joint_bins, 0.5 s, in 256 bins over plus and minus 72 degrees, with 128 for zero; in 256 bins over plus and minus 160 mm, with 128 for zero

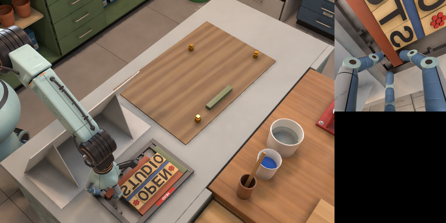R joints 104 62 62 9 59 60, -183 -632 34, 1 1 -100, -98 -19 -1, 41, tips 0 -23 147, 25 14 148, -30 16 145. Torso joints 279. Base. Camera -605 -1003 1116, 57 23 -79, 39 -92 1

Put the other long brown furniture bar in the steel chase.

133 127 131 127 134 123 69 128 128 128 129 129 127 133 128 129 128 128 128 128
